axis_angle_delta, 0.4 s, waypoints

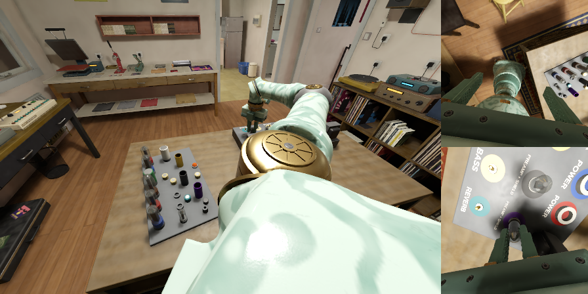R 136 -768 107, 0 0 -100, -95 31 0, 20. L 410 13 376, 0 0 -100, 0 -100 0, 110. Base. Head -72 39. Camera 74 -73 547, 24 -74 -63, -95 -31 0

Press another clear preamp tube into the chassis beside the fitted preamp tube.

right position: 0.0 0.0 -1.5; gripper: 0.0
left position: 0.0 0.0 0.0; rotation: -0.87 -0.49 0.02 0.1
base: 0.0 0.0 0.0
